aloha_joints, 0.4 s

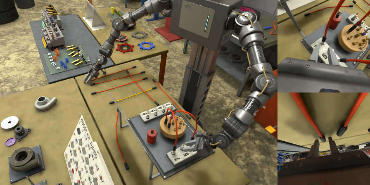R joints 50 46 -120 46 12 -12 -58, 588 -599 821, 68 -19 -71, 27 96 0, 32. L joints 61 46 -85 55 -43 31 32, 614 361 956, 25 -64 -73, -93 -36 -1, 28. Torso joints 931. Base. Camera 1221 587 1876, -53 -51 -68, -70 71 2
[1.060, 0.799, -1.475, 0.954, -0.758, 0.532, 0.552, 0.25, 0.873, 0.808, -2.089, 0.807, 0.201, -0.208, -1.019, 0.29, 0.931, 0.000, 0.000, 0.000]

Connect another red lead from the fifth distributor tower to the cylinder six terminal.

[1.061, 0.798, -1.475, 0.954, -0.758, 0.532, 0.552, 0.25, 0.849, 0.786, -2.082, 0.759, 0.209, -0.190, -1.009, 0.29, 0.931, 0.000, 0.000, 0.000]
